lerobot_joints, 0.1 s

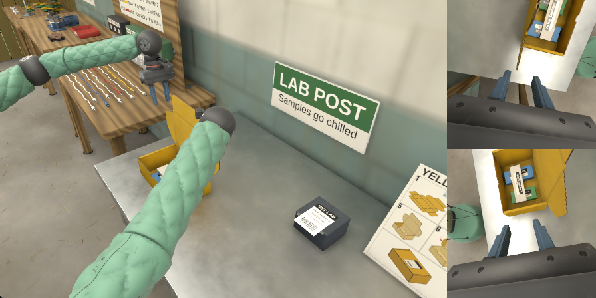R joints 101 30 -91 78 124 -80 -56, 889 -32 227, -14 50 -86, 97 24 -1, 42. L joints 103 50 -87 83 104 -97 -41, 876 356 250, 3 -17 -99, -97 -24 1, 40. Torso joints 484. Base. Camera 697 -721 787, 30 75 -59, 93 -38 -1
{"right_j1.pos": 101.4, "right_j2.pos": 30.2, "right_j3.pos": -90.7, "right_j4.pos": 78.0, "right_j5.pos": 124.2, "right_j6.pos": -79.5, "right_j7.pos": -56.5, "right_grip.pos": 38, "left_j1.pos": 102.9, "left_j2.pos": 49.9, "left_j3.pos": -86.6, "left_j4.pos": 83.1, "left_j5.pos": 103.6, "left_j6.pos": -96.7, "left_j7.pos": -40.6, "left_grip.pos": 36, "t1.pos": 483.8, "forward.pos": 0.0, "left.pos": 0.0, "turn_left.pos": 0.0}

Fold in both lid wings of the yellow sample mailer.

{"right_j1.pos": 98.5, "right_j2.pos": 27.1, "right_j3.pos": -88.0, "right_j4.pos": 67.9, "right_j5.pos": 126.6, "right_j6.pos": -81.4, "right_j7.pos": -62.7, "right_grip.pos": 38, "left_j1.pos": 102.3, "left_j2.pos": 49.5, "left_j3.pos": -86.9, "left_j4.pos": 82.5, "left_j5.pos": 103.2, "left_j6.pos": -96.0, "left_j7.pos": -41.1, "left_grip.pos": 36, "t1.pos": 485.3, "forward.pos": -0.1, "left.pos": -0.1, "turn_left.pos": 0.0}
